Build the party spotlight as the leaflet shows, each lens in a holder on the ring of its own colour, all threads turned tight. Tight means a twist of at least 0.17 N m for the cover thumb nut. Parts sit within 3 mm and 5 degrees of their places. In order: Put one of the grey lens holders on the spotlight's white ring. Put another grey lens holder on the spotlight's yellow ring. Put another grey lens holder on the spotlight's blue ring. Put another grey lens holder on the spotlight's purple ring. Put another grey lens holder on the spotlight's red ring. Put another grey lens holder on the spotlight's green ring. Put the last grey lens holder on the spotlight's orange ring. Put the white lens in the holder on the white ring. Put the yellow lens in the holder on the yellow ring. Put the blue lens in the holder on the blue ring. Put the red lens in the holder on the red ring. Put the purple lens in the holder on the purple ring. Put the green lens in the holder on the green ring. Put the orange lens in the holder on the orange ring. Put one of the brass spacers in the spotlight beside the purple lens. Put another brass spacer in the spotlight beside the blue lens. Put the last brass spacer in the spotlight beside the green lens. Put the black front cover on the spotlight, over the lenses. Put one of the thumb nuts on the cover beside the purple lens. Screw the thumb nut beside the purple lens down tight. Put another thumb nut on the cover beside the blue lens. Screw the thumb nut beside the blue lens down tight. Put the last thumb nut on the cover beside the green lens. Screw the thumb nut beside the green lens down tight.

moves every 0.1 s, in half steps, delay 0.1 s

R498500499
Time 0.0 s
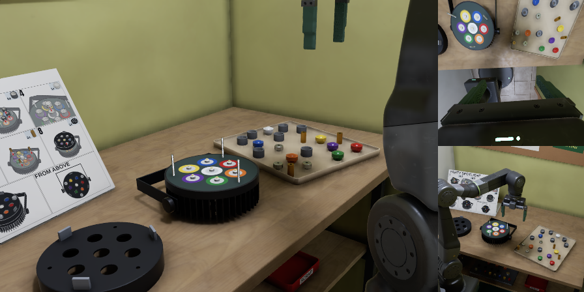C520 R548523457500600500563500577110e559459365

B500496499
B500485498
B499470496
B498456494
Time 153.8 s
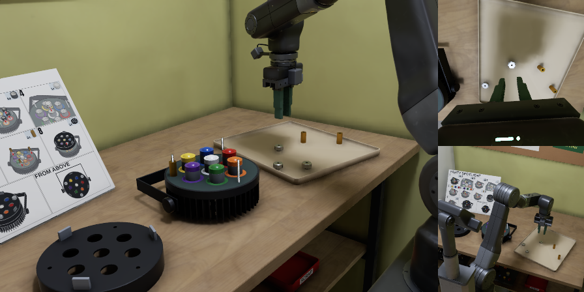C520 R540575518500600500567500575025e566473442

R564520564
R550528550
R530538529
R514534511
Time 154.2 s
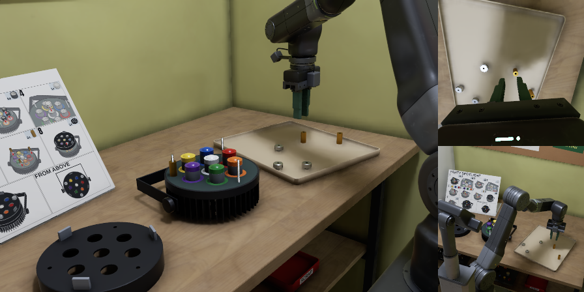C520 R553581531500600500567500575025e568478452

R504518501
R500506497
hold
hold
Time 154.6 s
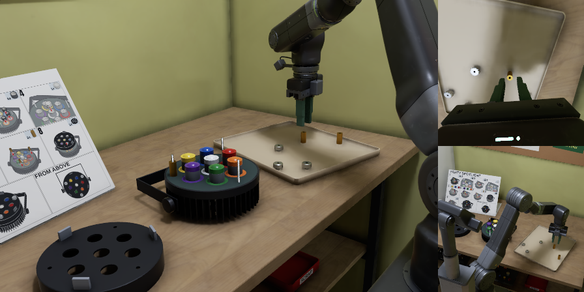C520 R554585531500600500567500575025e568479453

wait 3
R498498496
hold
R498498496
hold
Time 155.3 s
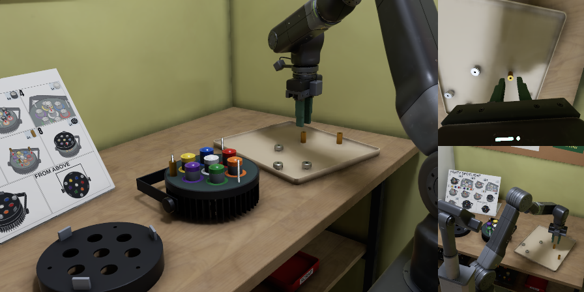C520 R553585531500600500567500574025e568479453

hold
R501516496
R501534496
R502544497
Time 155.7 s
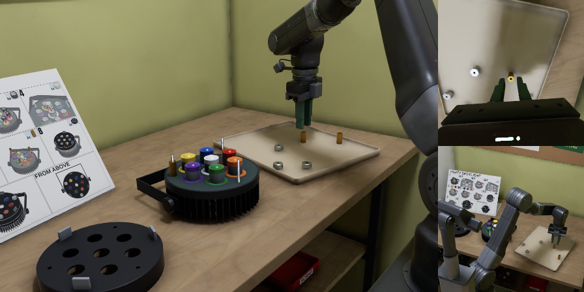C520 R553589531500600500567500574025e567480454

R502542497
R501528496
R500512497
hold
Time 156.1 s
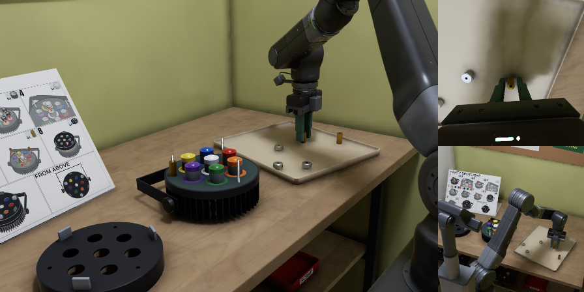C520 R553596531500600500567500575025e566482457

hold
hold
R501498496500500500475
hold
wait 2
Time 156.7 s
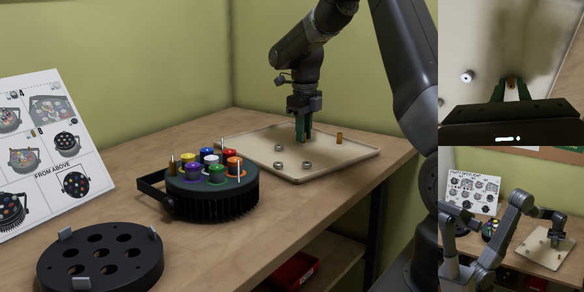C520 R554596531500600500567500575024e566482457

hold
hold
R500484497
R500460497
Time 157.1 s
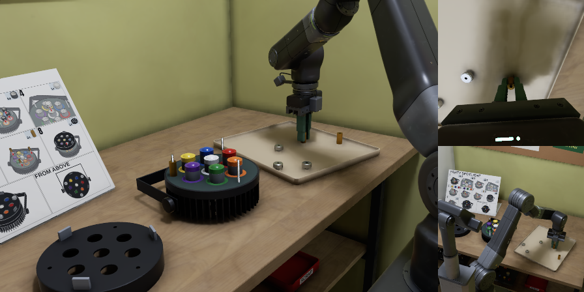C520 R554595531500600500567500574014e567482456

R493436492
R483420479500502500500
R465420460500504500500
R449436439500504500500
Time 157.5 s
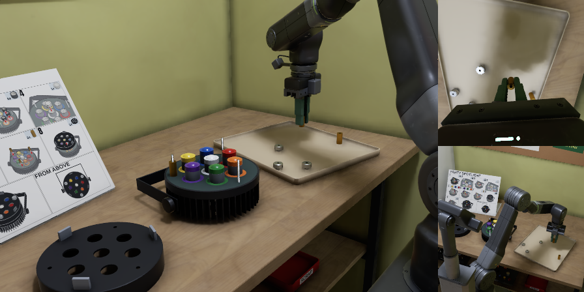C520 R550579526500600500568500573014e568476447

R437452428500506500500
R433458424500506500500
R433460424500506500500
R434460425499506502500
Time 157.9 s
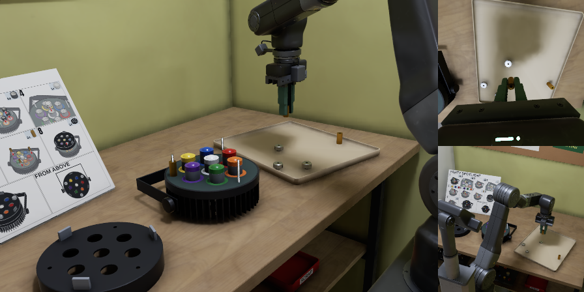C520 R535570510501600501571499570014e566469433

R433462424499506502500
R431466423499506502500
R431472420500506500500
R430480421500506500500
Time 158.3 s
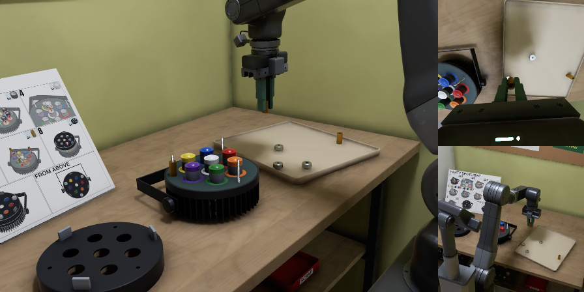C520 R520563494500600501574499567014e566466422

R430490421499506502500
R431496420499506502500
R434500422499506502500
R438504430499506502500
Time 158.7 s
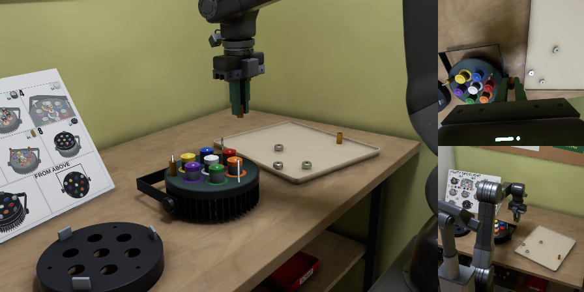C520 R504562477500600501577499563014e563465415

R454514448
R475528470500502500500
R490530487
R498520496
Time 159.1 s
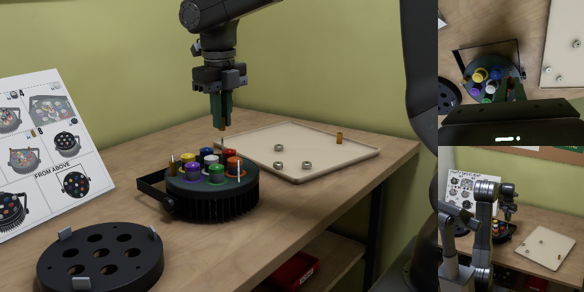C520 R497567469501600501579499562014e559466414

hold
R503500500
hold
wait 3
R504500501
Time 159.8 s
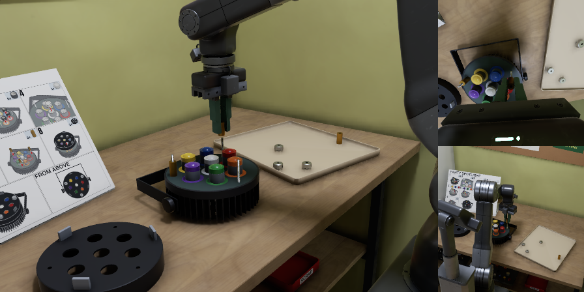C520 R497568469500600501579499562014e559466414

hold
hold
hold
R501500498
R501504498
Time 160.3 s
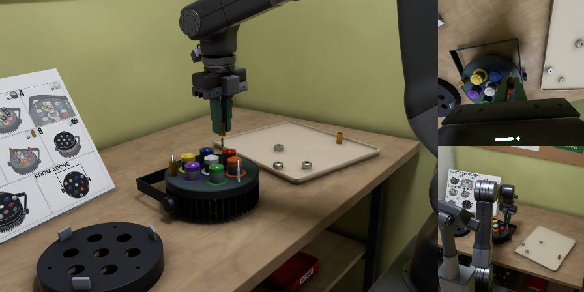C520 R498568469500600501579499562014e559466414

R501506498
R501506498
R501506498
R503506500
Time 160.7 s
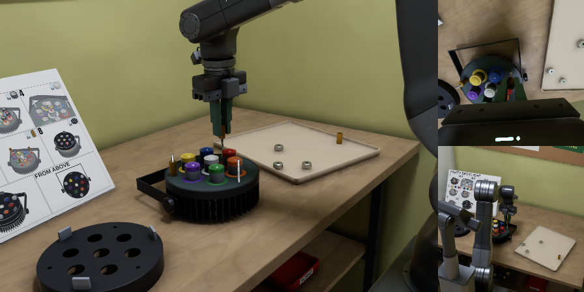C520 R498570469500600501579499562014e558466415

R503504500
hold
R501498498
hold
R501500498
R501516498
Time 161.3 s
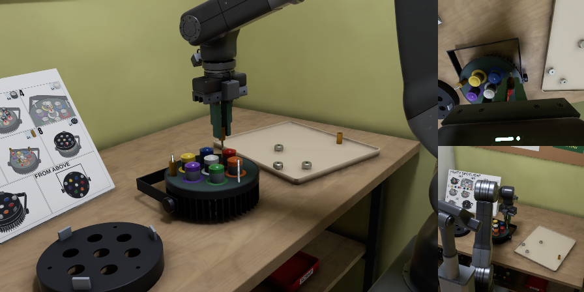C520 R498571469500600501579499562014e558467415

R503534500
R502542501
R503542500
R501528498
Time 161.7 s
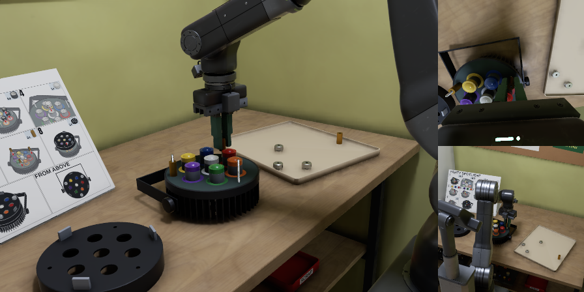C520 R498579469501600500579499562014e554468417

R501512498
hold
hold
R503502500500500500512
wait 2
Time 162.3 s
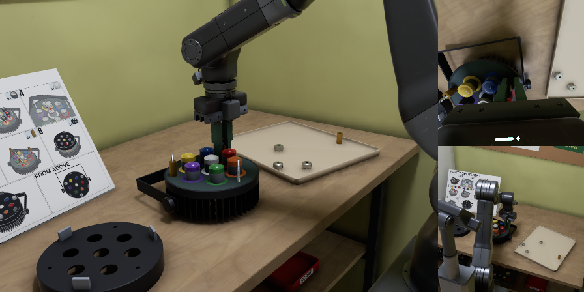C520 R498581469500600501579500562014e553469417

hold
hold
R501498498
R501484498
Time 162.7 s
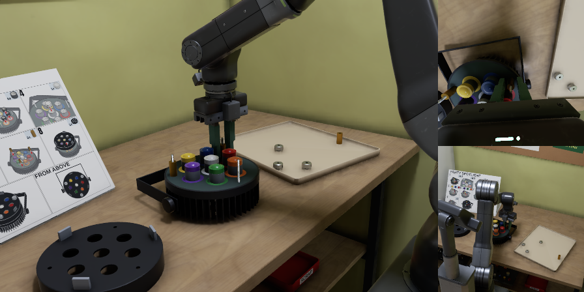C520 R498581469500600501579499562026e553469418

R501460498
R509438505500498500500
R520422513500494500500
R543434529500486500500
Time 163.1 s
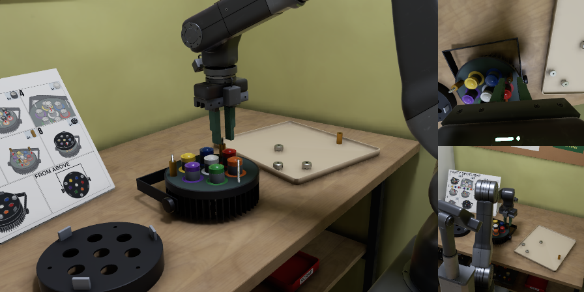C520 R499569471500600501577499563026e559466415

R568464546500476500500
R587490558500472500500
R588500562500470500500
R588504562500470500500
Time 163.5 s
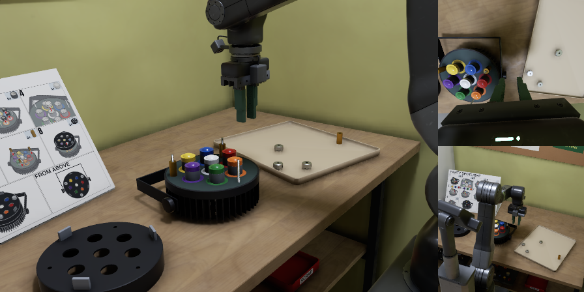C520 R516565483499600500563500578026e567464417

R588510559501470498500
R588514559501470498500
R587518561501470498500
R587520561501470498500
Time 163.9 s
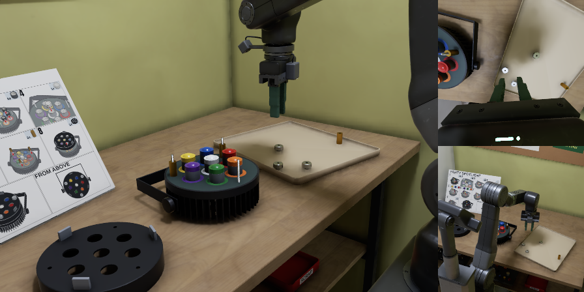C520 R535568496500600500544500590026e571465423

R585522560501472498500
R585522560501472498500
R585522560501470498500
R585522560500470500500
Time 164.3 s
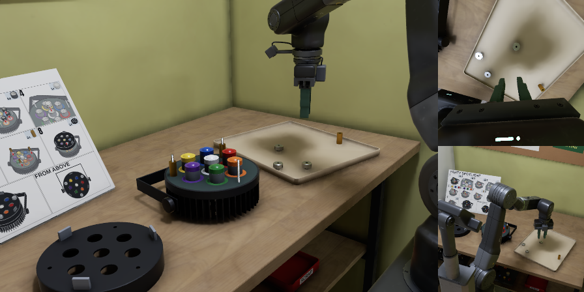C520 R554573509500600500523500597026e574467432

R585522560500470500500
R582524557501470498500
R577524554501470498500
R562528541501476498500
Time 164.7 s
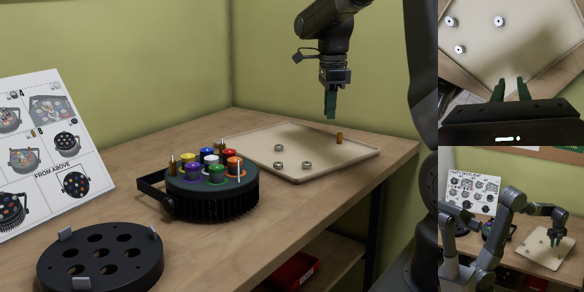C520 R572578523500600500500500600026e578472443

R537538524
R515536510
R504520501
R500506497
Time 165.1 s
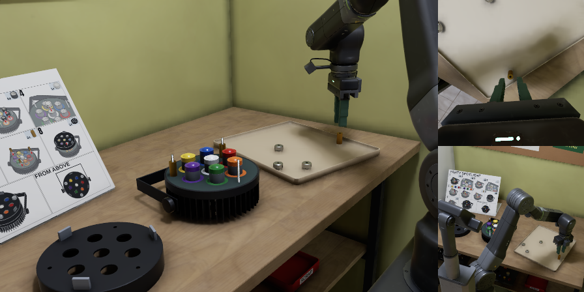C520 R577585526500600500495500600026e579475449

hold
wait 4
R498496496
hold
hold
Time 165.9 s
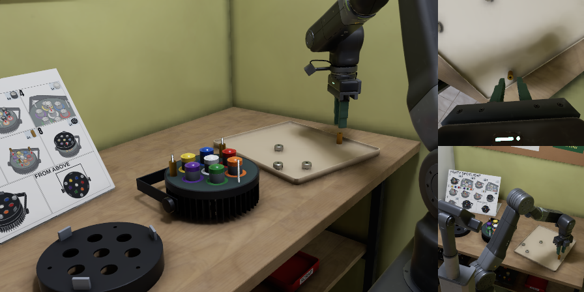C520 R577585526500600500495500600026e579475449

hold
R500518497
R500536497
R501546496500498500500
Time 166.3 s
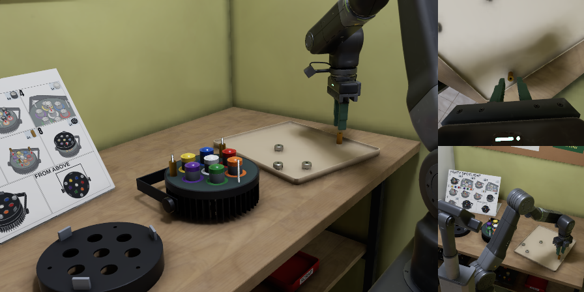C520 R577589526500600500495500600026e578476451

R499544494
R500528497
R500512497
hold
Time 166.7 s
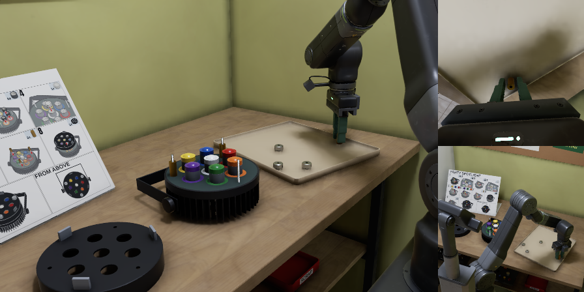C520 R577596526500600500494500600026e577478454

hold
hold
R500498497500500500474
hold
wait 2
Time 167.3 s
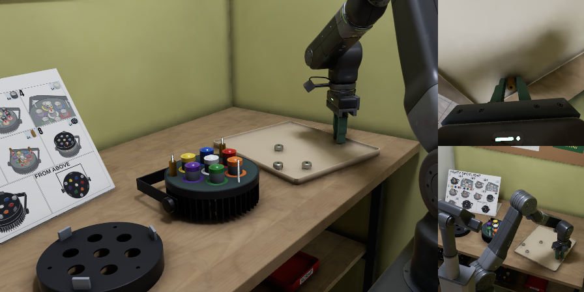C520 R577596526500600500494500600014e577478454

hold
hold
R500486497
R500462497
R495438491502502501500
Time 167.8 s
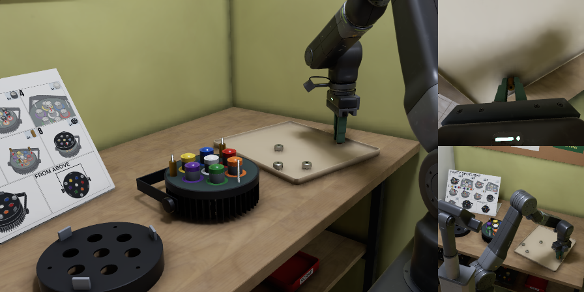C520 R577594526500600500494500600014e578477452

R485424478500504500500
R469428458500510500500
R452448439500516500500
R440464424500520500500
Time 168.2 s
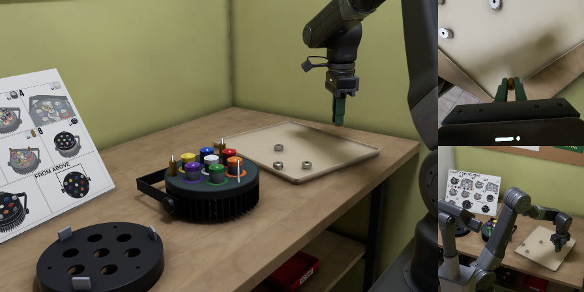C520 R572579519500600501500499600014e578470439

R436472419500520500500
R436474419499520502500
R436474419499520502500
R438474420499520502500
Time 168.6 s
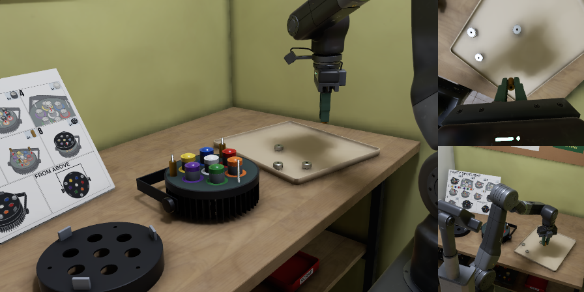C520 R558573502500600501515499599014e577464424

R438474420500520500500
R436474419500520500500
R436474419499520502500
R438474420499520502500
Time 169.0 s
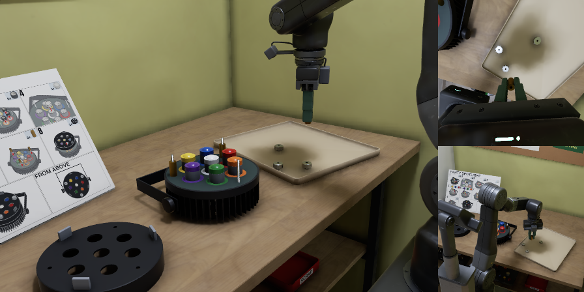C520 R544568485501600501530499595014e579461411

R437474422497520500500
R435478421497520500500
R435482421499520502500
R436488419499520502500
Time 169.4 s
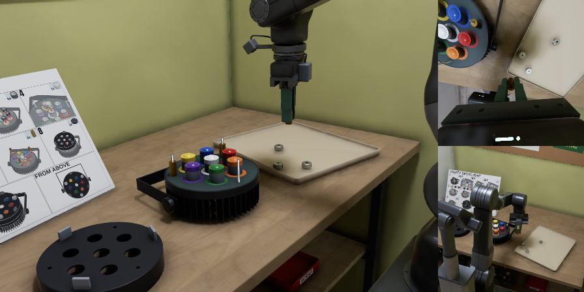C520 R530563468501600501545499589014e581460403

R435492418499520502500
R434496419499520502500
R434500419499520502500
R438502423499518502500
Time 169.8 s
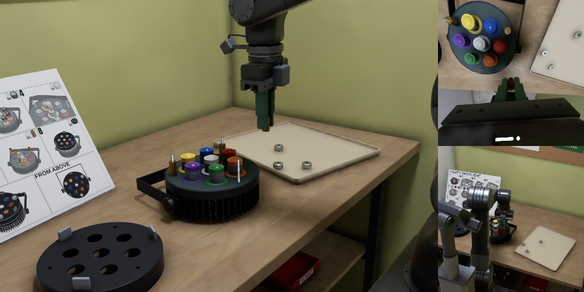C520 R516561450500600501558499581014e581460400

R444506433499518502500
R457516451499514502500
R474530472
R490530487
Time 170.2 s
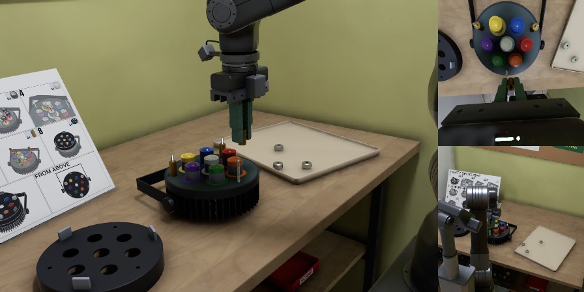C520 R505564437500600501567499574014e576460399

R498518496
R500506500
hold
R500500500
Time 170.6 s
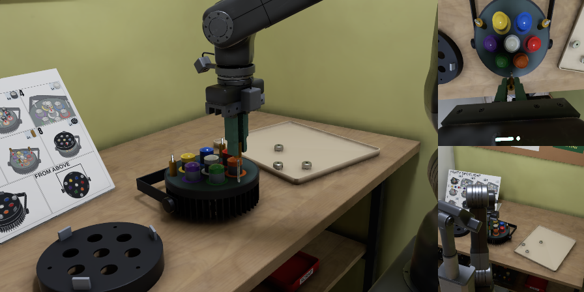C520 R505568436500600500567500574014e575461400

hold
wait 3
R503500502
hold
hold
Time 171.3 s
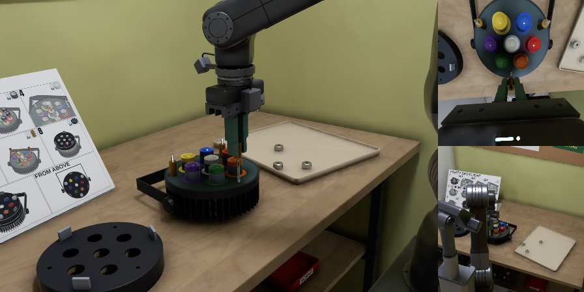C520 R505568436500600500567500574014e575461400

hold
R502502501
R502506501
R502506501
R503506500
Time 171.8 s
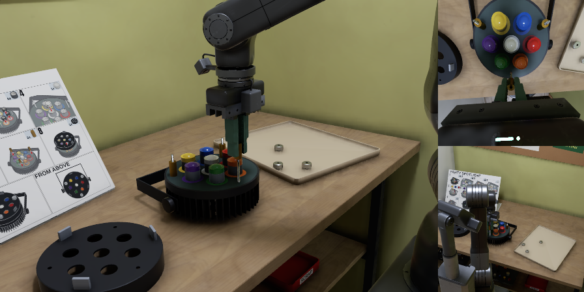C520 R505569436500600500567500574014e574461400

R501508498
R500508500
hold
hold
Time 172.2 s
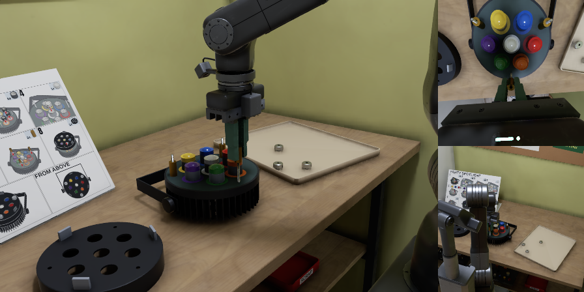C520 R505571436500600500567500574014e573461400

hold
R503518500
R503536500
R500544500
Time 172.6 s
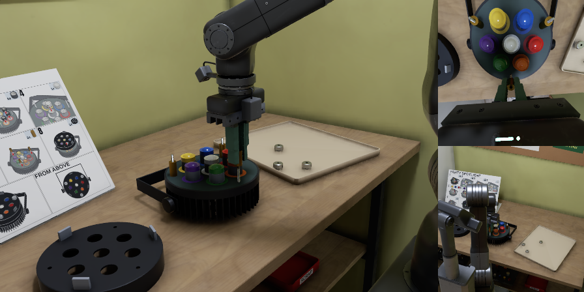C520 R505575436500600500567500574014e571461401

R500540500
R502528501
R502512501
hold
